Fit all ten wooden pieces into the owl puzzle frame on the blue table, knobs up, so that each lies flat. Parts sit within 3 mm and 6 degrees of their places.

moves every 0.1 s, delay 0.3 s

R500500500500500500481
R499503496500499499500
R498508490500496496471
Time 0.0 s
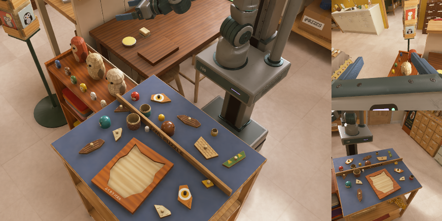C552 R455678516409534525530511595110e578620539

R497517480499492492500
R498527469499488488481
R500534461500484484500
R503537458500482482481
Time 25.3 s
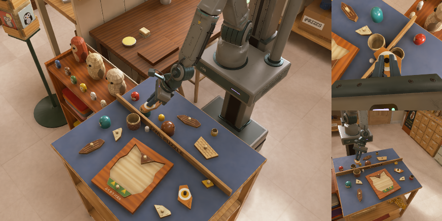C552 R477756459443582495491500600011e546634494

R488501455499471500500
R488503455499471500500
R488504455499470500500
R489508455499470499500
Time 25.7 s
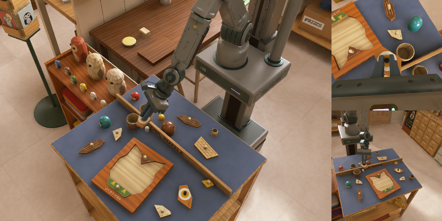C552 R472756440450582472449499586011e538638493

R489513457499471499500
R491523466499477500500
R494531476499484500500
R497528487499492500500
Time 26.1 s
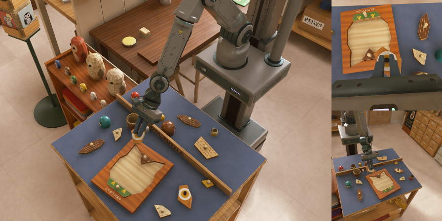C552 R467759422467582454418500557011e522646494

R499520496
R500509500
hold
R500501500500500499500
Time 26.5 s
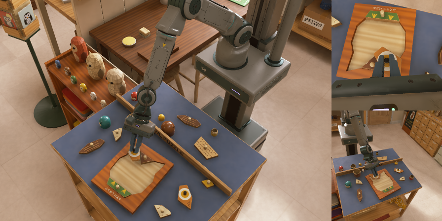C552 R465770413477582447408500539011e510657494

hold
hold
R500501499
R500503498500499500500
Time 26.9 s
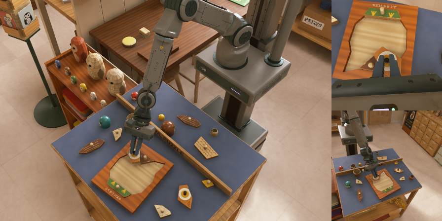C552 R465771413478582447408500539011e509658494

R500507499
R500508500
R501508501
R501506502
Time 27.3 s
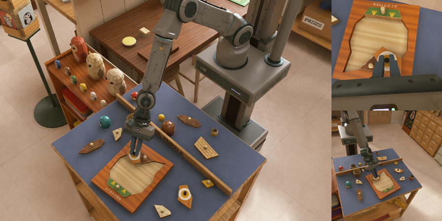C552 R465773412478582447408500538011e509659494

R501504502
R500502501500500500510
R500501501500500500508
R500501500
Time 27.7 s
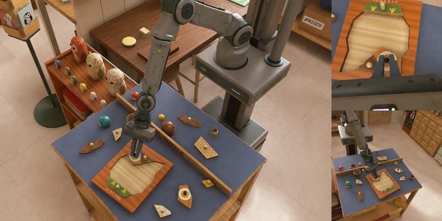C552 R465775413478582447408500538011e506661495

hold
hold
hold
hold
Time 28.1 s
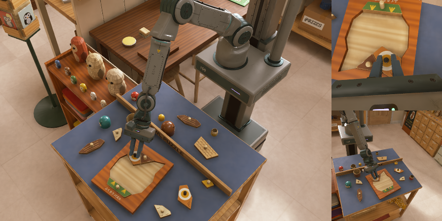C552 R465776413478582447408500538019e506661495

R500491500
R501482499500501500500
R507476496500503500500
R515476491500507500515
R526482483500512501500
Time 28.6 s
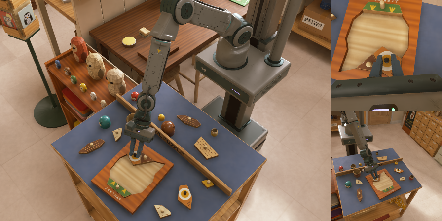C552 R465773413478582447408500539019e509659494

R534490477500516501500
R535496477500516501500
R532498480499515501500
R529498482499514501500
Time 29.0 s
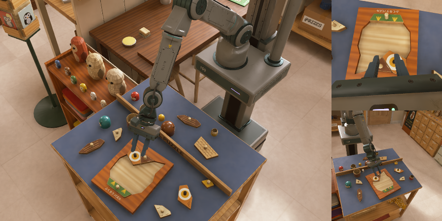C552 R473765408471582450413500550034e525651484

R527499483500513501500
R527499481500512501500e581518459
R528499481500512501500e582527464
R529500481500514501500e585538468
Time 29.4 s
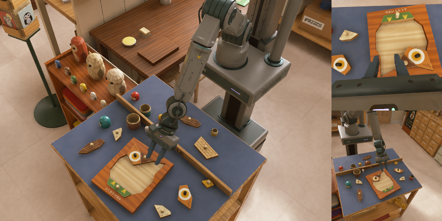C552 R487764399461581456426501568034e551652468

R532500479499515501500e587550473
R536500476499516502500e584561479
R538501475499517502500e574566487
R538504475500518502500e557565493
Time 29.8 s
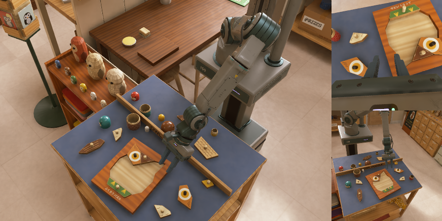C552 R499764391453581465440500580034e586667454

R534507478500517501500e538558496
R522511486499511501500e519539497
R510513494499505500500
R502508498
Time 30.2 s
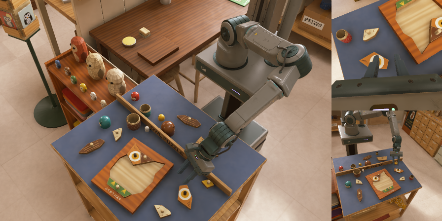C552 R515765381444579477462499592034e611693451

R500503499500501500500
hold
hold
hold
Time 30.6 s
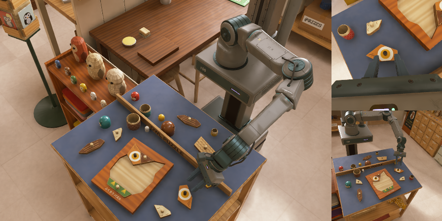C552 R520769378442579481469500595034e613699450

hold
R496505498
R491511496
R486517494
R486519493
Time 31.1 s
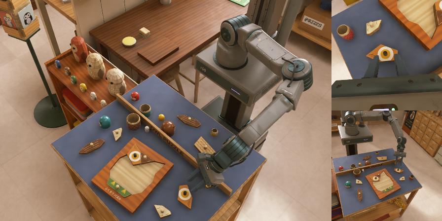C552 R519769378441579481469500595034e612699450

R490516495
R495512498
R499506499
hold
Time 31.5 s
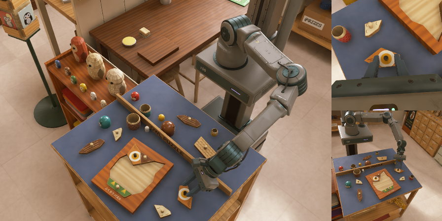C552 R514777375441579482469500595034e607705447

hold
R500499501500500500466
hold
hold
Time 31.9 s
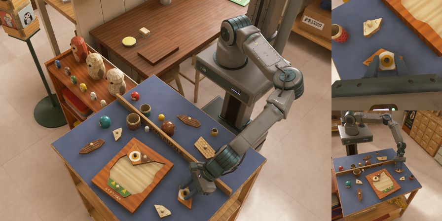C552 R514779375441579481469500595034e606706446

hold
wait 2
R500493500
R499484501500499500500
R496472503500495500500
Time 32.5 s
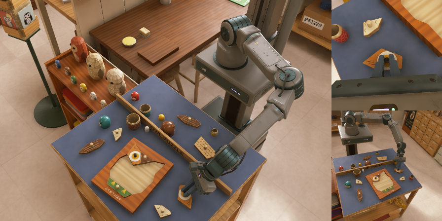C552 R514779375441579481469500595011e606706446

R491464506500489500500
R485469511500481499500
R480480516500476499500
R479490517500475500500
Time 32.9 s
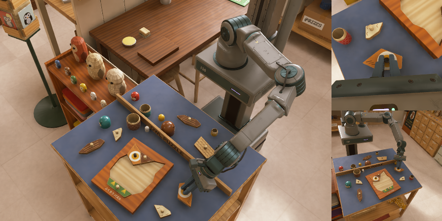C552 R513771376442579478464500593011e606695448

R481494516500476500500
R485496514500478500500
R488497511500481500500
R490498509500483500500
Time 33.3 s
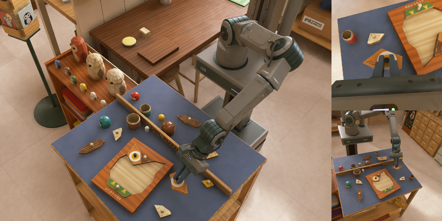C552 R504763382453579461436500577011e583665455

R491498508500483499500
R489498509500482499500
R487499510500480499500
R486500511500478499500
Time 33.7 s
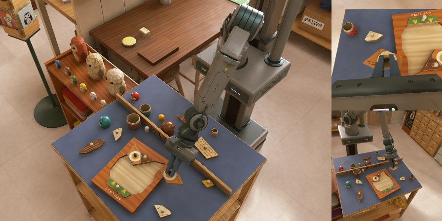C552 R499762387464579450418500557011e548651470

R483501514500476499500
R482503517500473499500
R480506518500471499500
R480509518499472499500e464520522
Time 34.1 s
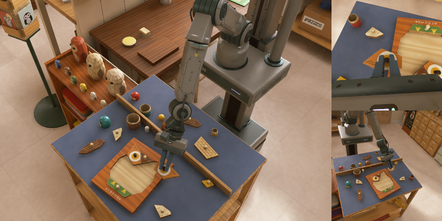C552 R493761391481579442405500531011e524652484

R482516516499476499500e473522511
R487522513500480499500e480523501
R493522508500488500500e486519497
R497516503e492512498
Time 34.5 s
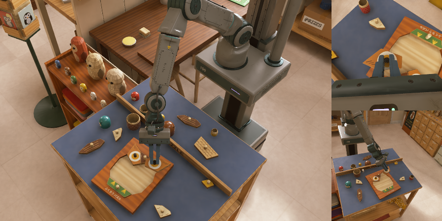C552 R484763399505579438400500492011e508659494

R501508500e497505499
R501502500e499501499
Re500500499
hold
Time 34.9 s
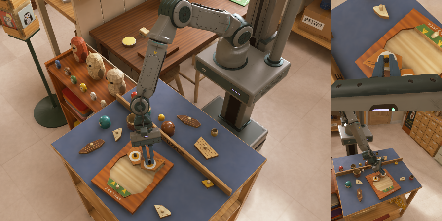C552 R481771402514579440403500477011e504665493

R500501500
R499502500
R498504499
R498506499500501500500
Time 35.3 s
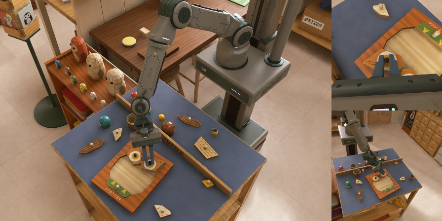C552 R481772402514579440403500477011e504665493

R500508500
R501508501
R501506501
R501503500
